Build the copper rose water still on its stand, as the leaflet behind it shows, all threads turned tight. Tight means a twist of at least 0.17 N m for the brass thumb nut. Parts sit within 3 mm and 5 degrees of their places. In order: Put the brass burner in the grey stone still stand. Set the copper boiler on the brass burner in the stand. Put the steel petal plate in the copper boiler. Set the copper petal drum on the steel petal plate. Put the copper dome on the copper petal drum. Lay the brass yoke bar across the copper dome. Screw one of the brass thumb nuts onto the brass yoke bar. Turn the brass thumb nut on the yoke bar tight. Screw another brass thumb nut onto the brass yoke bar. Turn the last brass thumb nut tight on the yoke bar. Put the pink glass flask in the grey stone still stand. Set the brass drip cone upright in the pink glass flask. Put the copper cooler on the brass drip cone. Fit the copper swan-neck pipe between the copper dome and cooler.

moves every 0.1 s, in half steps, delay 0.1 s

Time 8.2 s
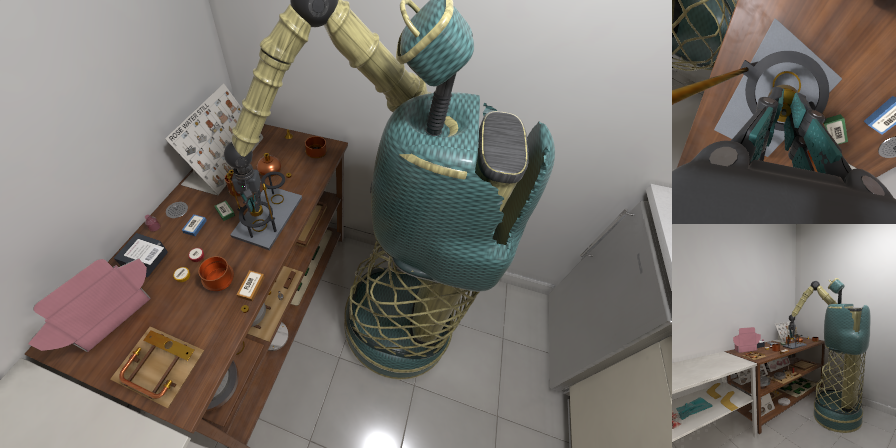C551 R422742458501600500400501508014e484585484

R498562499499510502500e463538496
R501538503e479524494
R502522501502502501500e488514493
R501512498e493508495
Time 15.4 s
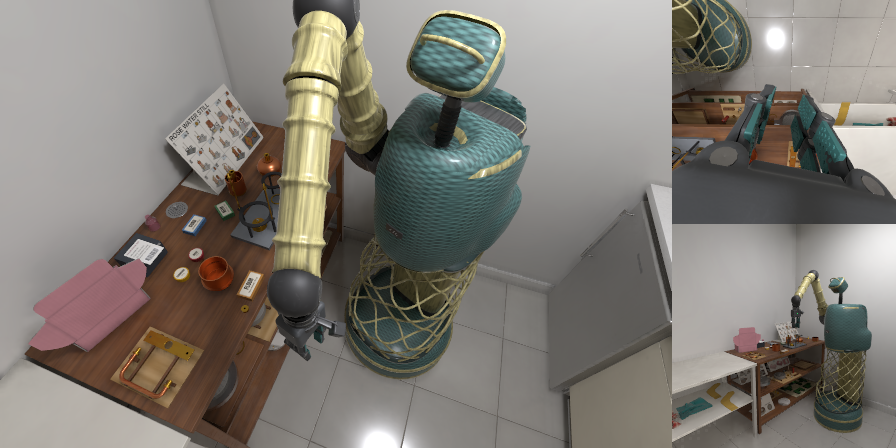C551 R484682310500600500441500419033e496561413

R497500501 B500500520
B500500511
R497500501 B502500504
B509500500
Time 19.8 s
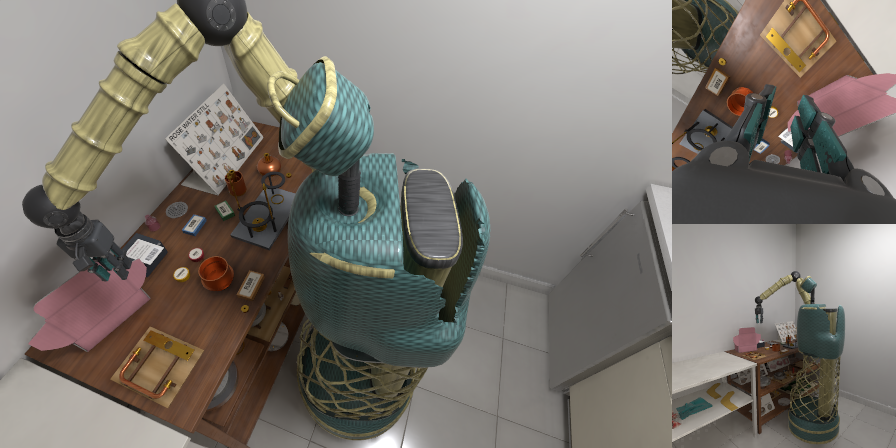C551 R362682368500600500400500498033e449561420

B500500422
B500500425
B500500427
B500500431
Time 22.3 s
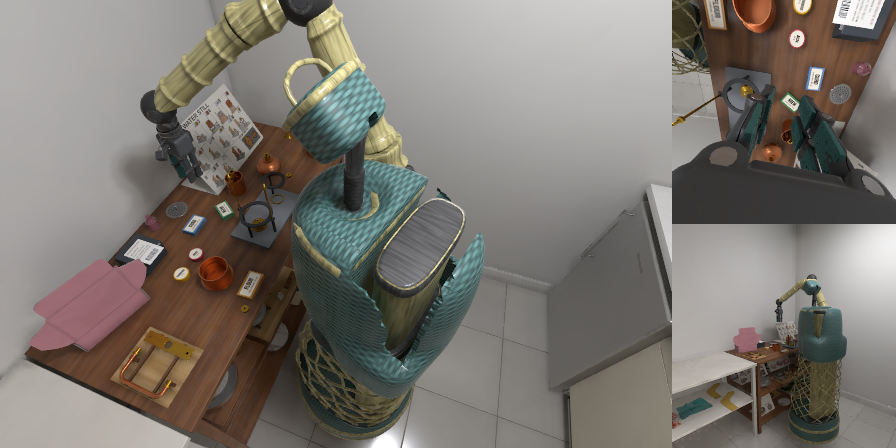C551 R382689450500600500414500550033e484566448

R501544498e498542499
R500542500e498542499
R500540500e500542500
R500542500e500542500
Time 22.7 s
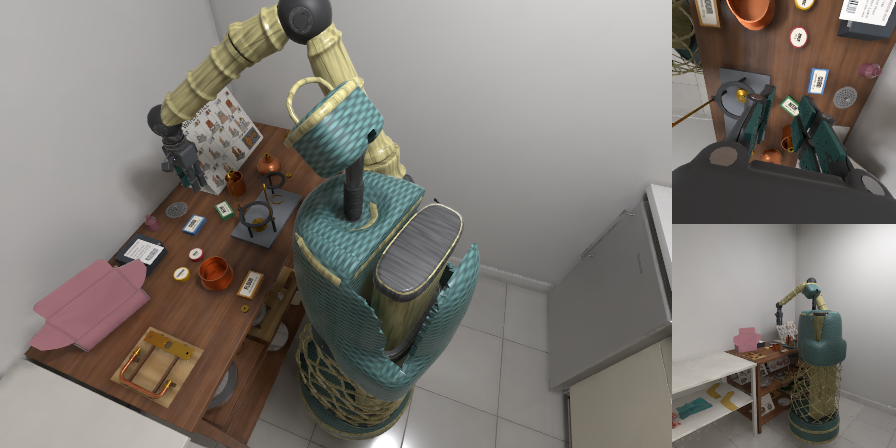C551 R383699450500600500414500550033e484575448

R500540500e500542500
R500540500e500540500
R501538498e500540500
R501532498e504538500
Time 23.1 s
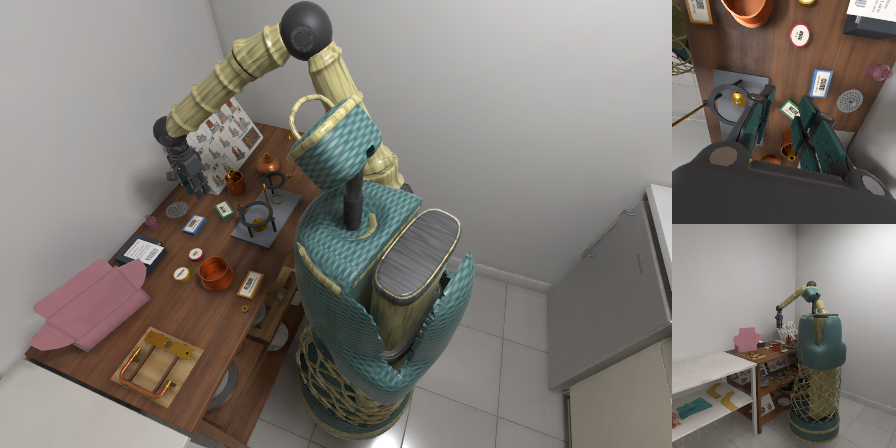C551 R383709450500600500414500550033e484587448

R500522500e506532500
Re504516500
hold
hold
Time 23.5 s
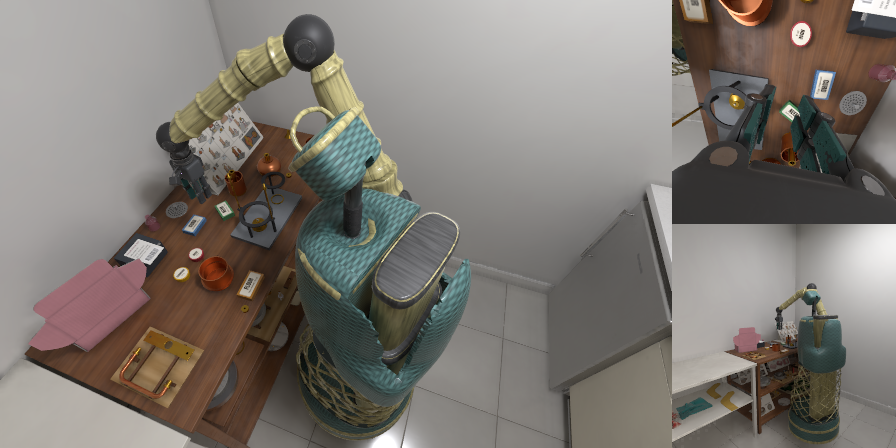C551 R383712450500600500414500550033e485591448

hold
hold
hold
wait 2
R504514480500486500540
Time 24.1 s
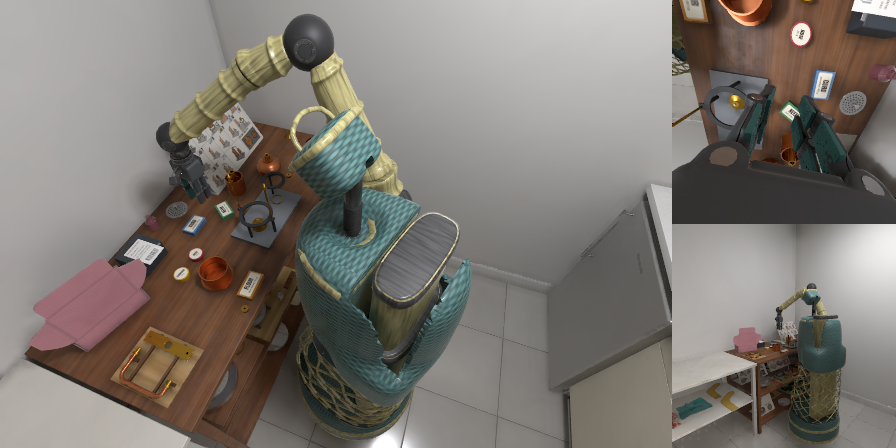C551 R383712450500600500414500550033e484591448

R508528458500472500540
R511536446500464500540
R512536444500462500540
R513538445500462500534e484510513
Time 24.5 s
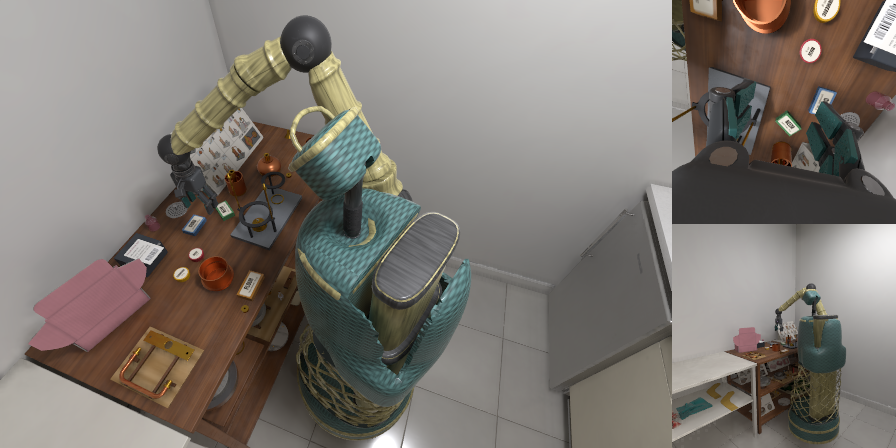C551 R384719439500600501404500528089e482592448

R513538445498460499500e483512515
R512538444498460499500e481512510
R512538444498462499500
R512538444500462500500
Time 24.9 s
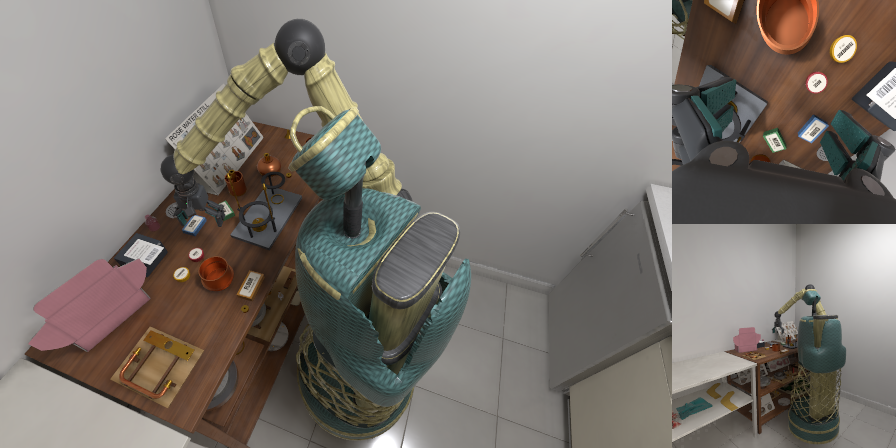C551 R387726429500600500400500502112e479594450

R512536444499462502500
R512538442497460501500
R512536444498460499500e471518503
R512536444500462500500e470520501
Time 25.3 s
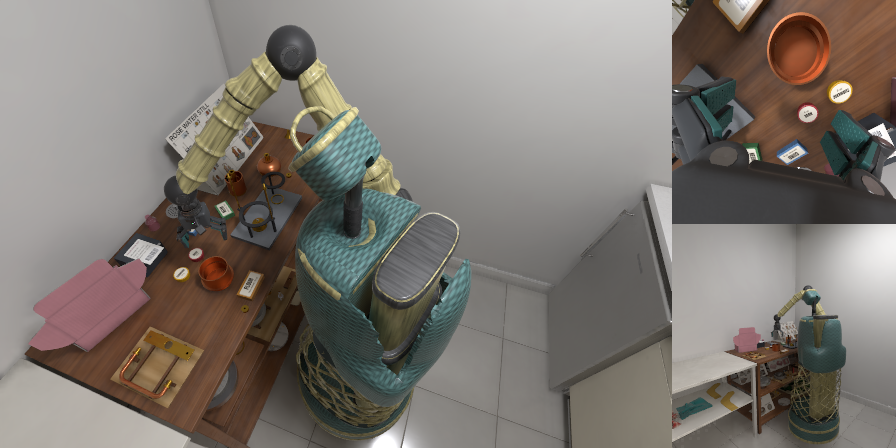C551 R389735415500600500405500469112e472597449

R512538444500462500500e469520496
R511534451498466499500
R509528456498470499500
R506520470500478500500
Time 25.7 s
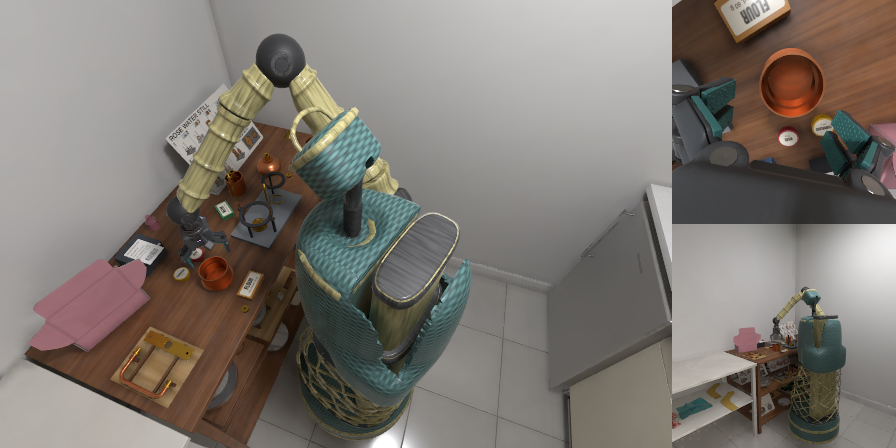C551 R392743404500600500416501445112e466601448

R504512480500488500500
R503508488497494501500
R501504496497496501500
R500502500500498500500
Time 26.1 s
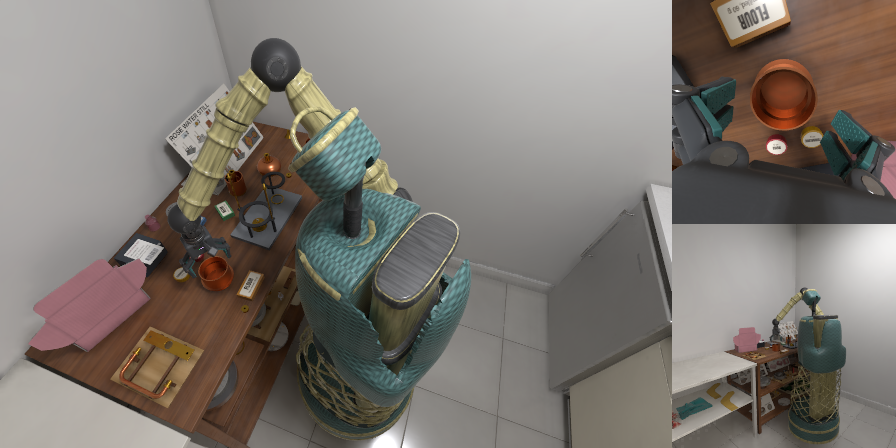C551 R392745401500600500420500440112e464602447

R501500498
hold
hold
hold
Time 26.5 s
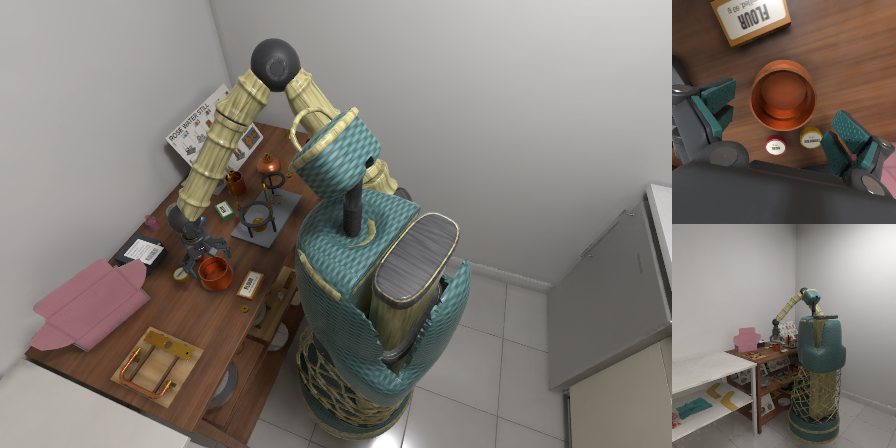C551 R392745401500600500420500440112e464602447

hold
R499524502
R499550502
R499556502e467524491
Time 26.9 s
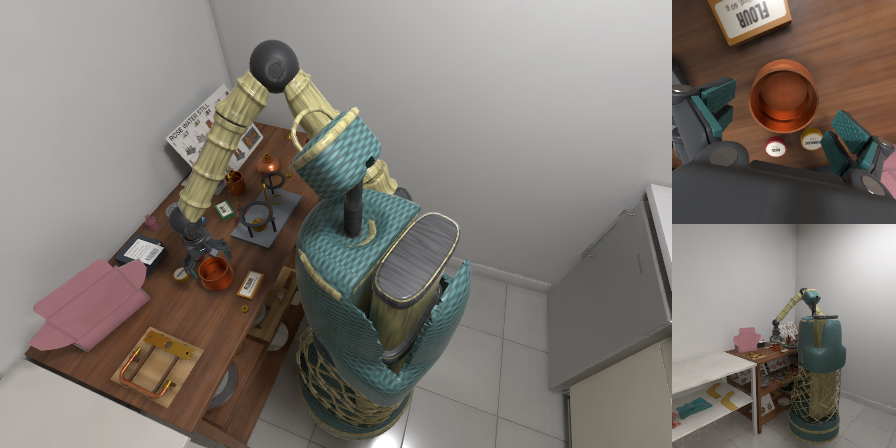C551 R392748401500600500420500440112e463603446

R500546500
R502530501
R502520501
R500512500
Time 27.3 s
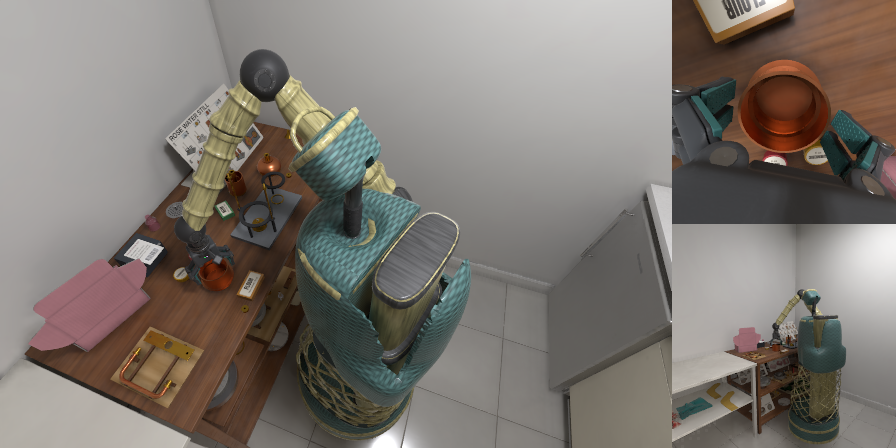C551 R392757402500600500420500440112e457607444

R500508500
hold
hold
R500498500500500500460
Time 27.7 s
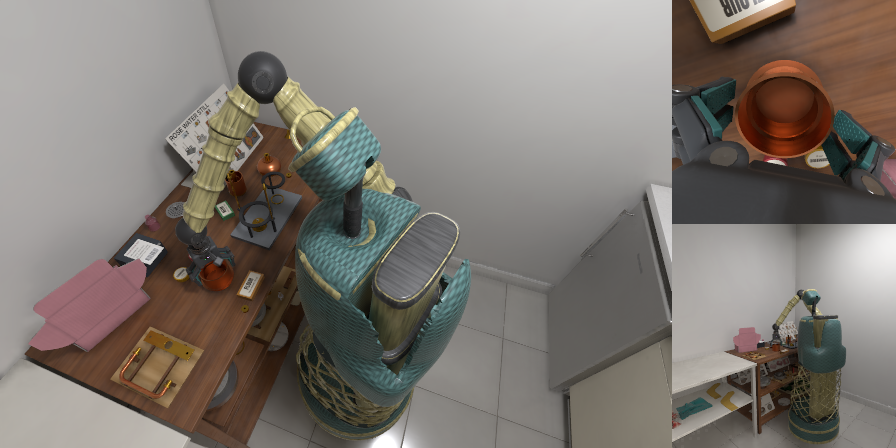C551 R392759402500600500420500440112e456608443

R500500500500500500460
R500500500500500500460
R501500498500500500460
R499500497500500500490
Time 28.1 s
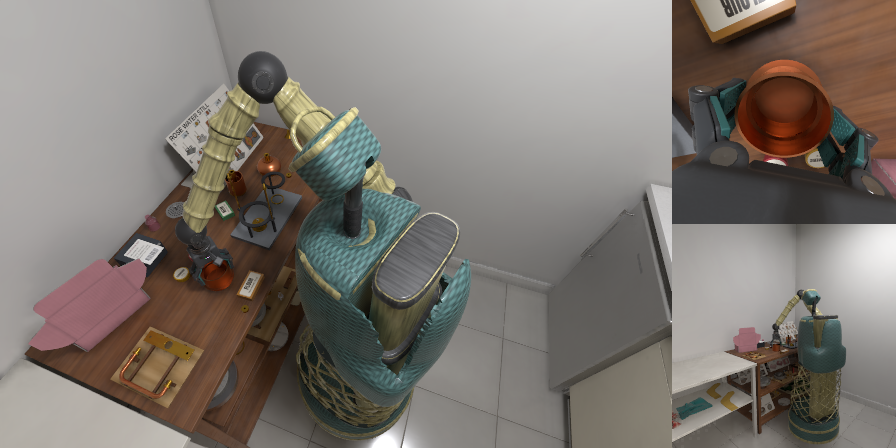C551 R392758402500600500420500440096e456608443

R500500500500500500490
R500500500500500500490
hold
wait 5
R500472500500496500500
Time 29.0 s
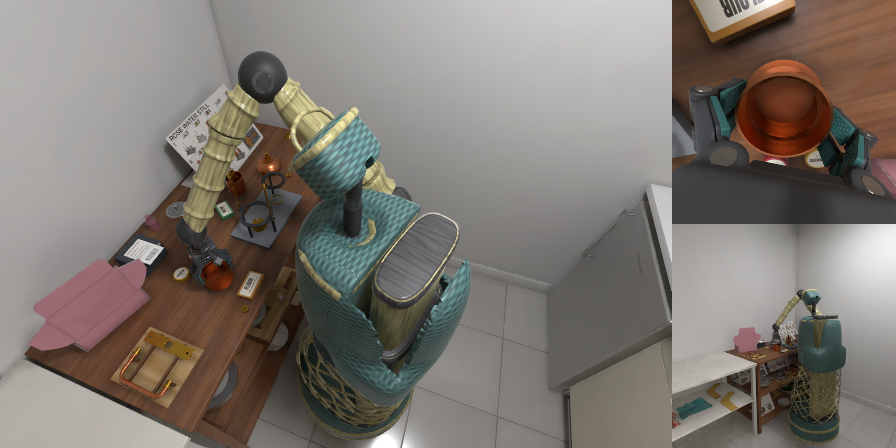C551 R392758402500600500420500440096e456608443

R501440503500492500500
R503408508500488500500e553466545
R509394514500484500500e562466559
R513390527500482500500e571468565
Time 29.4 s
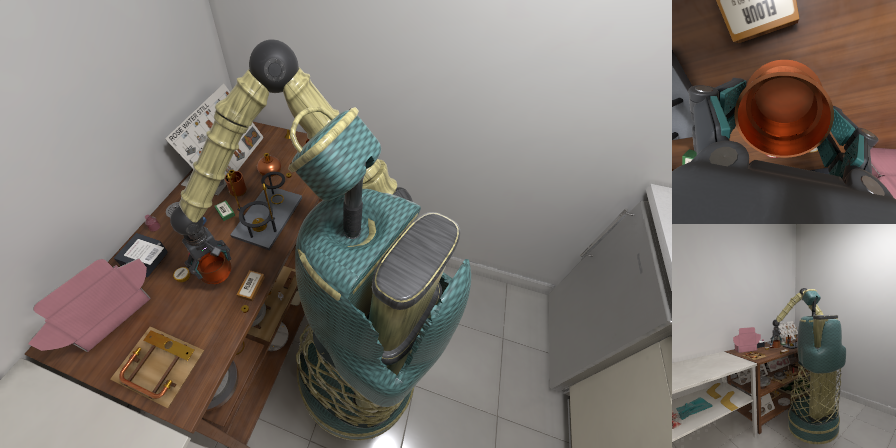C551 R393744403500600500425500434096e463604448

R520394536498480499500
R526400547498478499500
R529406557500476500500
R532414565501476498500e578492579
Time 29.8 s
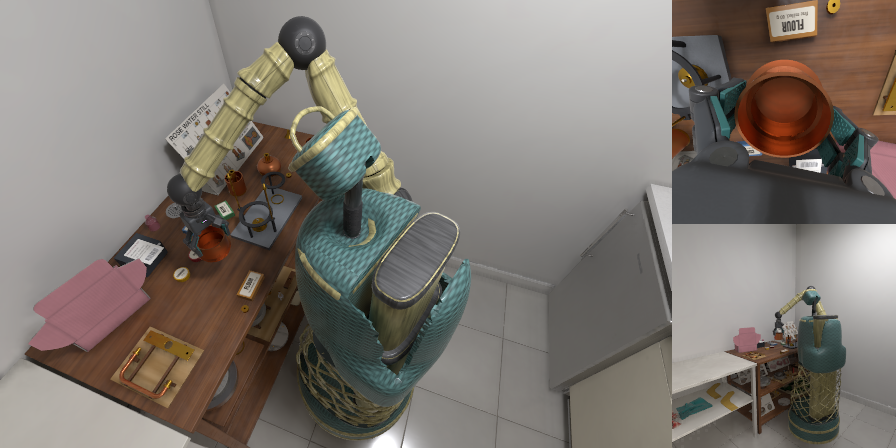C551 R398720413499600500438499422096e484596466

R537418569501474498500e579498583
R537420573500474500500e582502580
R539422574500474500500e582506576
R539422574501474498500e581512571
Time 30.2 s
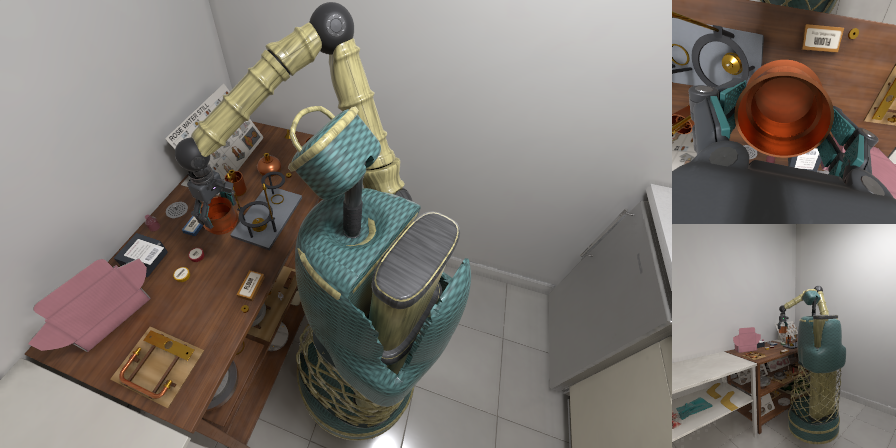C551 R407703428499600500454499411096e502596484

R539424574501474498500e579514566
R540428577501472498500e579520566
R543438580500468500500e576526567
R543470582500466500500e565536569
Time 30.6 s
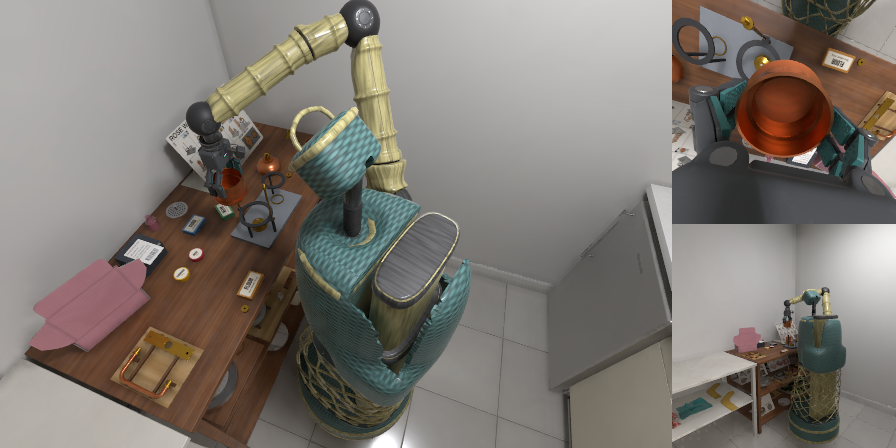C551 R414689443500600500471500404096e515599495

R539508576501464498500e548544569
R530556555501468498500e520546558
R517592533501474498500e494540547
R507608514501480498500e473534535
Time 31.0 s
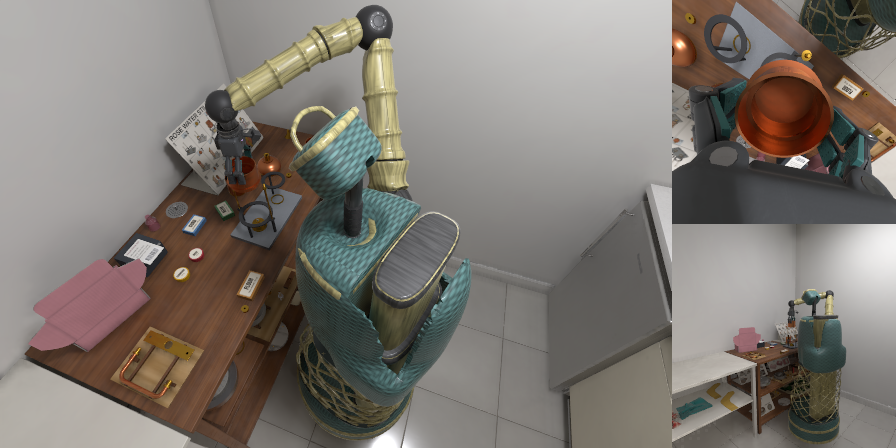C551 R422695457500600500495500400096e526608509

R503610503500484500500e464530526
R502608501500486500500e458528520
R503602499500488500500e457528517
R501582498500490500500e462524513
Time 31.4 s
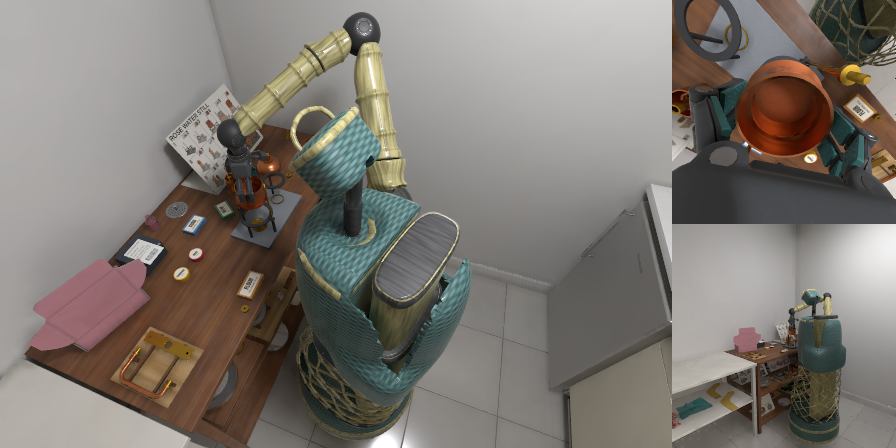C551 R422719458501600500507500400096e518615516

R499558497499492502500e470518510
R501534498e483510504
R501520498500498500500e488506502
R501510498e493506501
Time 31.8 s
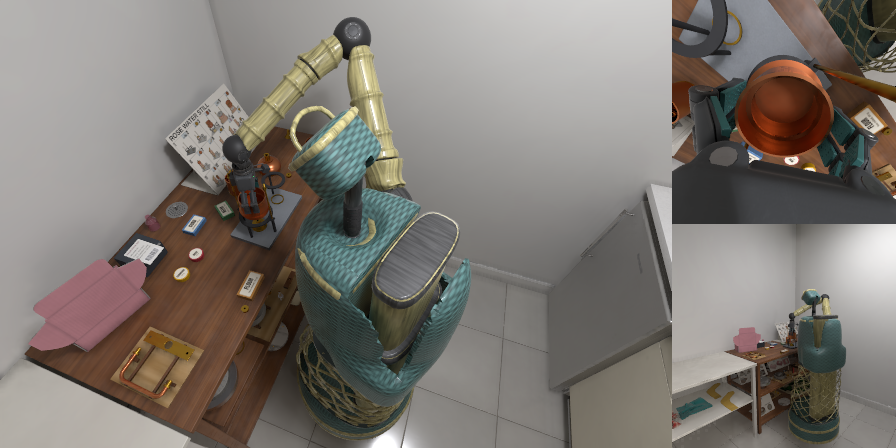C551 R422731458500600500512500401096e512619518

R500506500
hold
R501498498
hold
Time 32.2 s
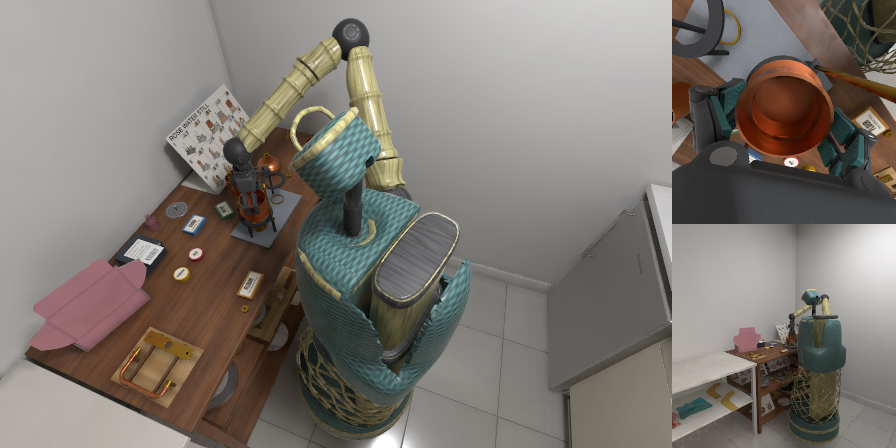C551 R422733458500600500512500401096e511620518

hold
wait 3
R496502500
R492508503
R495510502
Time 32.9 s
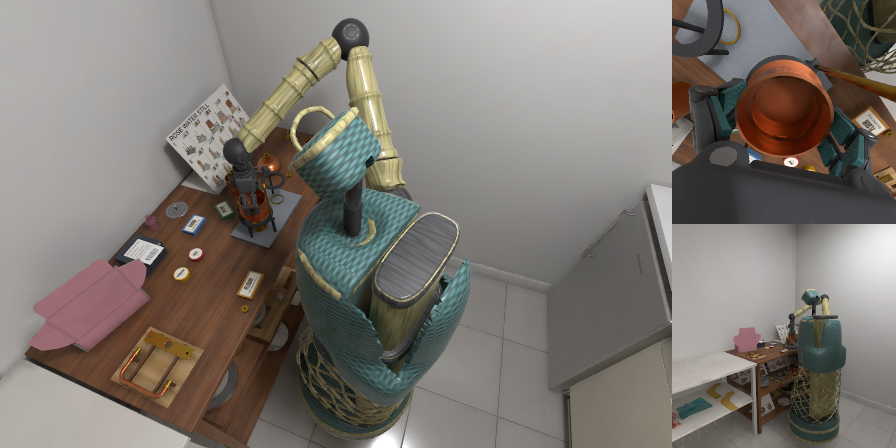C551 R422733458500600500512500401096e510620518

R498510499
R501512498
R500516500
R500520500
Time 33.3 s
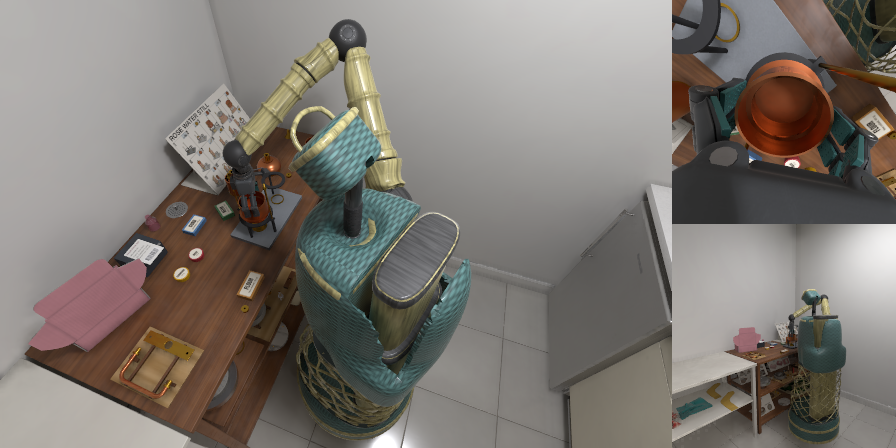C551 R421736458500600500512500401096e508621518

R500520500e488508504
R501512498e491508505
hold
hold
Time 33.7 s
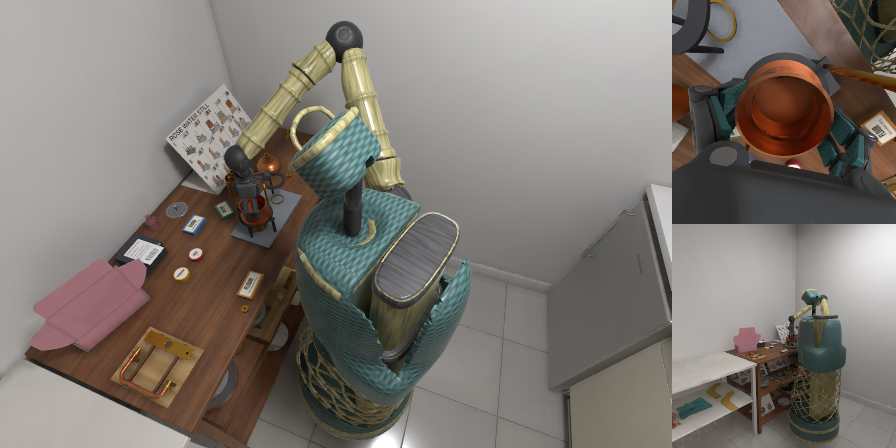C551 R421740458500600500512500401096e506622518

hold
hold
R500502500500500500516
hold
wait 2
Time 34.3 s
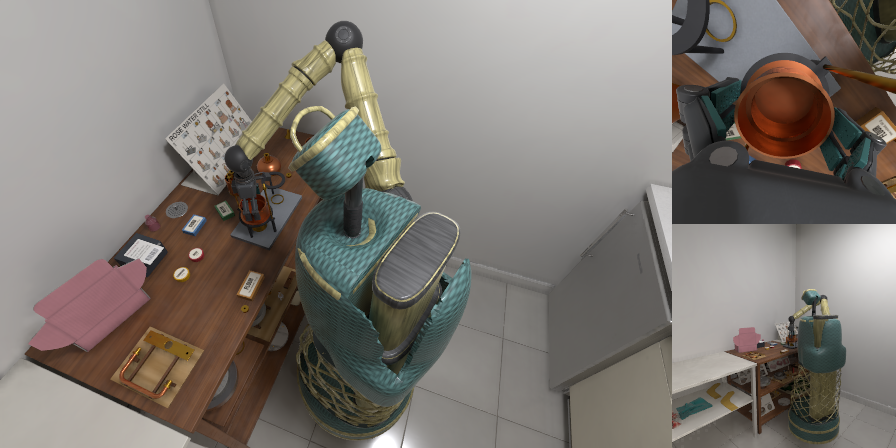C551 R421740458500600500512500401112e506622518

R498484499
R498458499
R501428498e538484496
R501406498e549480496
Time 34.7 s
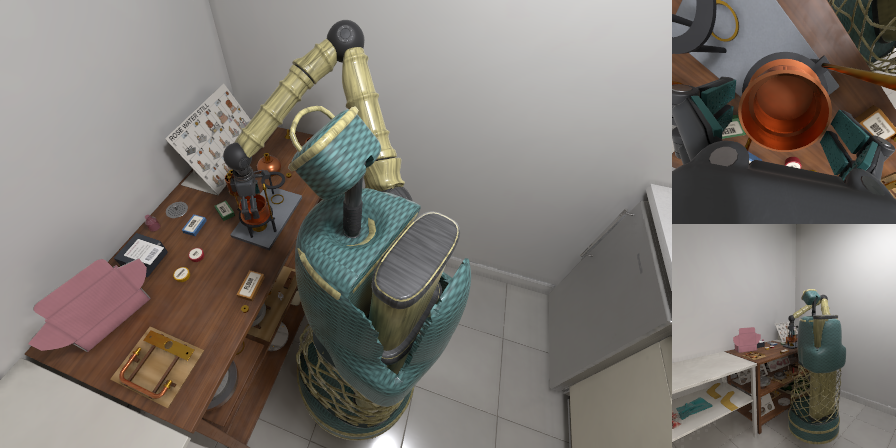C551 R421734458500600500512500401112e510619518

R500392500e551476492
R498388499e546476488
R493390501e538478485
R485392505500502500500e526478483
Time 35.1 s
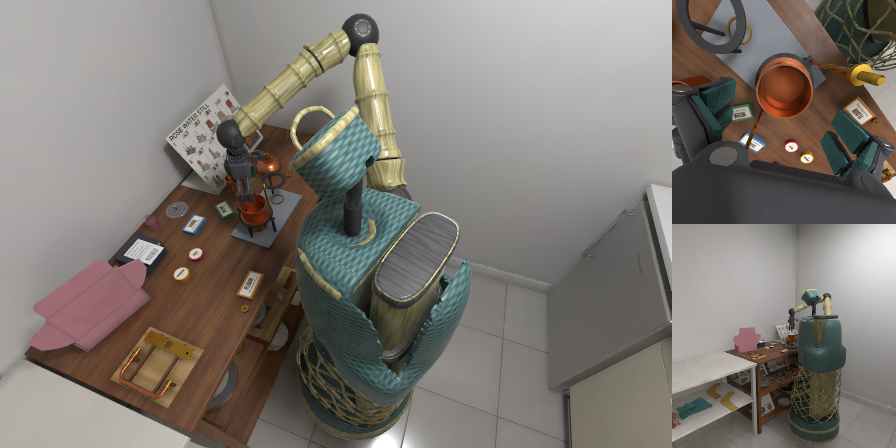C551 R421711458499600500512500401112e521615515

R463408511501506498460e501480481
R432436518501510498460
R410478524501514498460
R405520527500516500460e423508487
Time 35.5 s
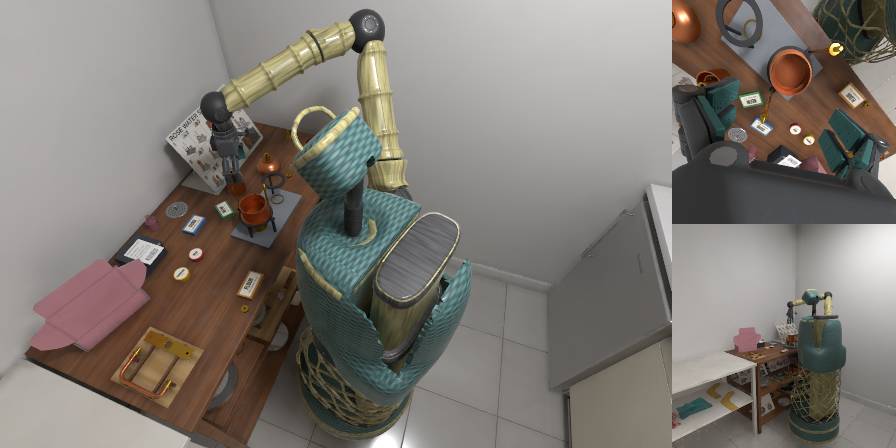C551 R411694461500600500507500400086e515611511

R407550527500516500485e416520494
R410564526500514500500e414524494
R412568525502514501500e417528493
R413570523501514503500
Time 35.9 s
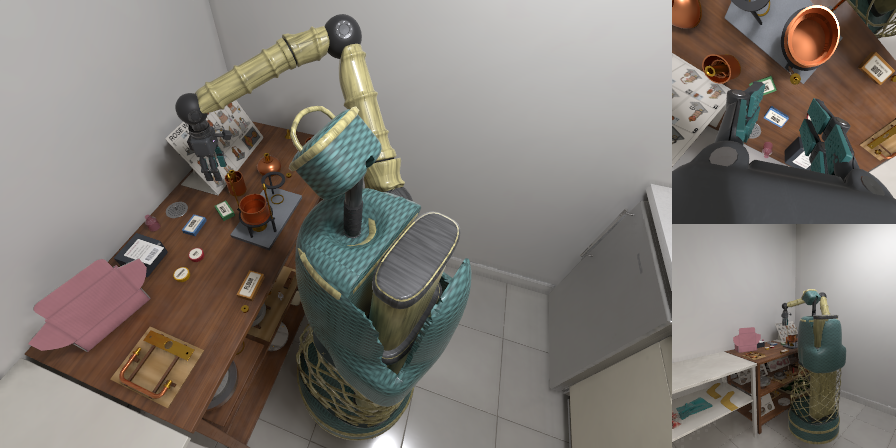C551 R391704467501600500496500400059e497616509

R413570523501514503500
R414572526501514503500
R413570523501514503500e419544491
R415570524502514501500e421552492
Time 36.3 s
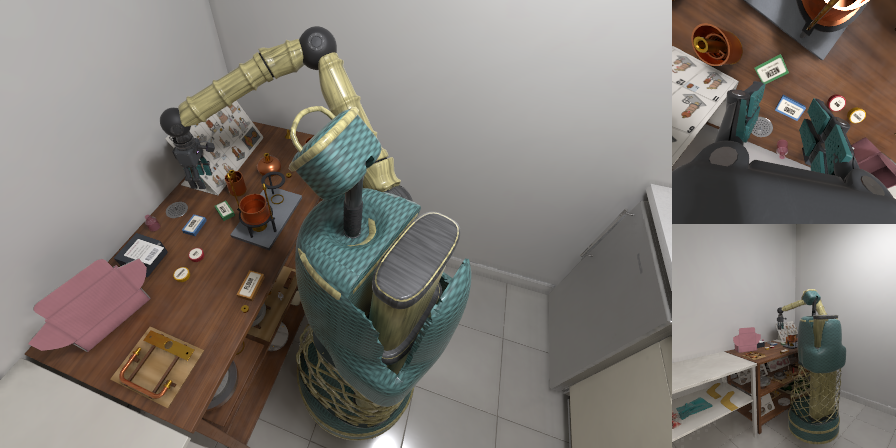C551 R373719473501600500485500401059e479625507

R415570524502512501500
R415572524501512503500
R415570524501514503500
R415572524501514503500e424564485
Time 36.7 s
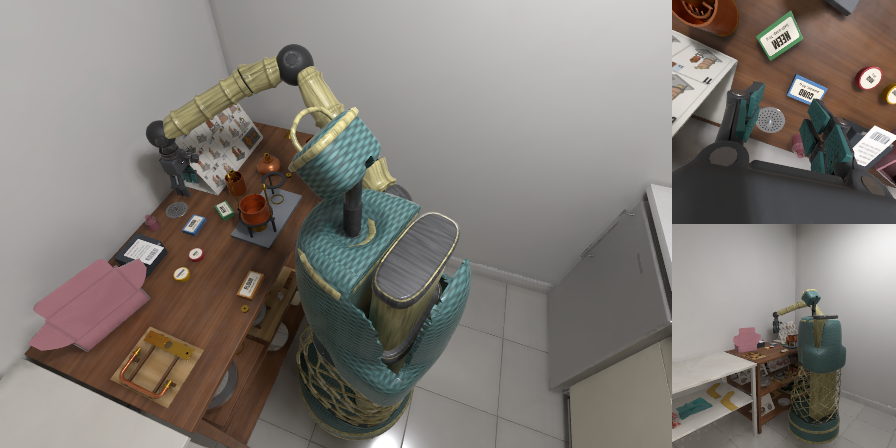C551 R357731477501600500477500403059e466633505

R415570524501514503500e427570484
R418570523501514503500e430572481
R430560519501512503500
R447546515501508503500
